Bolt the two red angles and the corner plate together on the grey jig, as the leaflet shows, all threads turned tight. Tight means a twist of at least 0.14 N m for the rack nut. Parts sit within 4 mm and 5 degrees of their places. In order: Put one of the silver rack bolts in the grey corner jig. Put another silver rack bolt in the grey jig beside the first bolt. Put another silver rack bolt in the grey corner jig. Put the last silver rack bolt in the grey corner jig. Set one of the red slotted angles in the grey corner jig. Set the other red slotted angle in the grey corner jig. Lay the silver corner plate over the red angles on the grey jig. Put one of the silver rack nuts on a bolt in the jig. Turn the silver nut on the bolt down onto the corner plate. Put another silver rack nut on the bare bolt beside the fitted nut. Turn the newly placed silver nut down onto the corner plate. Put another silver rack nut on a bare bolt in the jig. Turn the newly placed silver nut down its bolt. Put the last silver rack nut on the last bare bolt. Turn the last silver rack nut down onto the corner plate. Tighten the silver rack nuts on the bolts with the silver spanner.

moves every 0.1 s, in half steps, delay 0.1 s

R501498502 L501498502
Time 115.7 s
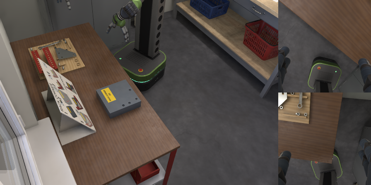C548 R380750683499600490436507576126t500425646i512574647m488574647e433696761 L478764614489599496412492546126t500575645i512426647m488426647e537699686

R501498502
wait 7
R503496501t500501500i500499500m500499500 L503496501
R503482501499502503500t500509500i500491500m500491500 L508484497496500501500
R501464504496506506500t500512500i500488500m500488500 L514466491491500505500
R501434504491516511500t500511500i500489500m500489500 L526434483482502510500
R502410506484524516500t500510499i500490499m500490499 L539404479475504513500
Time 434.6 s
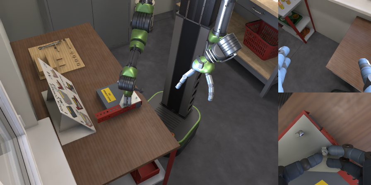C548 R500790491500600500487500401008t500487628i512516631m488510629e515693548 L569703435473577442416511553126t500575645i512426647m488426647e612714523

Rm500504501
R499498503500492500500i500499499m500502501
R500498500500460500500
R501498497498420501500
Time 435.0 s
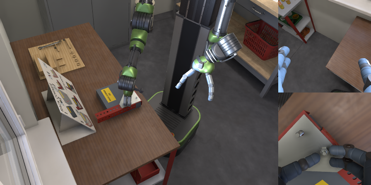C548 R499790491500600500487500401014t500484629i512516631m488515630e515693548 L569703435473577442416511553126t500575645i512426647m488426647e612714523

R503498497498388501500
R504498499499372503500
R504498499501366502500
R504498501501364502500
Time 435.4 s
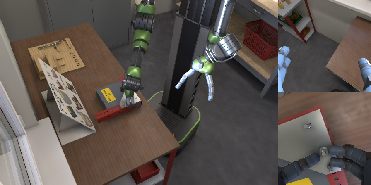C548 R500790490501600499525499403014t500484629i512516630m488515630e519696551 L569703435473577442416511553126t500575645i512426647m488426647e612714523

R504498501501364502500
R504498501501362502500
R507498502499362503500
R507498502499370503500t500504500i500496500m500496500
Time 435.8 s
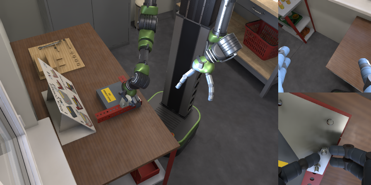C548 R500790489501600499587499450014t500484629i512516630m488515630e525704562 L570703435473577442416511553126t500575645i512426647m488426647e612714523

R504498505499404503500i500495500m500495500
R501496504t500505500
Rt500505500i500495500m500495500
R501498502501494502500t500505500i500499500m500495500
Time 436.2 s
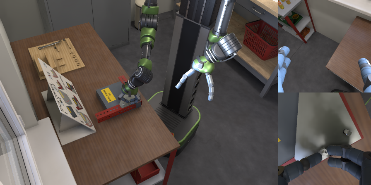C548 R501790489501600500600499505006t500488629i512512631m488511630e527709573 L569703435473577442416511553126t500575645i512426647m488426647e612714523

R501500502500502500500t500499500i500500499m500495500
R499500503500512500500t500501500i500498499m500498500
R497502503500552500500t500503498i500496498m500499499
R495500504500598500500t500506497i500494497m500498498
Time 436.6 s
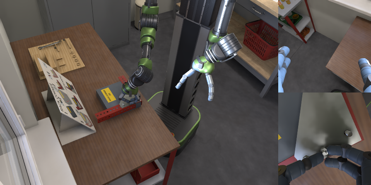C548 R501789489500600500600500506002t500490629i512512631m488506630e527709573 L569703435473577442416511553126t500575645i512426647m488426647e612714523

R493500504500638500500
R492500507500656500500
R492500509502664499500t500506497i500493497m500498499
R495500510502668499500m500498499
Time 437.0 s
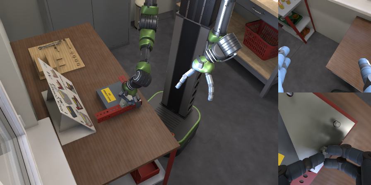C548 R500790489501600499587499451000t500491628i512512631m488505629e525704562 L569703435473577442416511553126t500575645i512426647m488426647e612714523

R496500512502668499500t500507496i500492496
R497500511504662499500t500505497i500494497
R499500511504622499500t500502499i500498499m500501500
Rt500499500i500501500
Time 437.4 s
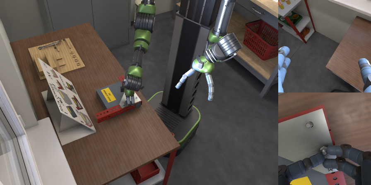C548 R499790490500600498520498402000t500491628i512512631m488503628e518696550 L569703435473577442416511553126t500575645i512426647m488426647e612714523

Rt500498500i500502500m500503500
R501498504500504500500t500496500i500504500m500504500
R501498502500464500500t500495500i500505500m500505500
R502498499498422501500t500493501i500503500m500509502
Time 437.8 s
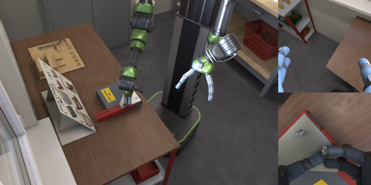C548 R499790491500600500489500401001t500490628i512513631m488505628e516693548 L569703435473577442416511553126t500575645i512426647m488426647e612714523

R501498497500390500500t500496501i500501500
R503498497500372500500i500499500m500506502
R503498497500366500500t500499501
R506498498501364502500
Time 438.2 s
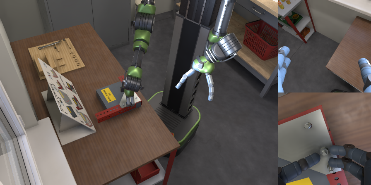C548 R500790490500600499534499406014t500484629i512516631m488514630e520696551 L570703435473577442416511553126t500575645i512426647m488426647e612714523

R506498500501364502500
R506498500499364503500
R505498503499364503500
R505498503499370503500t500504500i500496500m500496500
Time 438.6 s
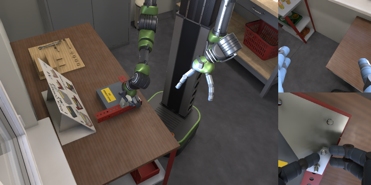C548 R501790489501600500587499451015t500483630i512516631m488515630e525704562 L569703435473577442416511553126t500575645i512426647m488426647e612714523

R504496505499404503500t500505500i500495500
Rt500505500i500495500m500495500
Rt500505500i500495500m500495500
R501500502500496500500t500505500i500500499m500495500
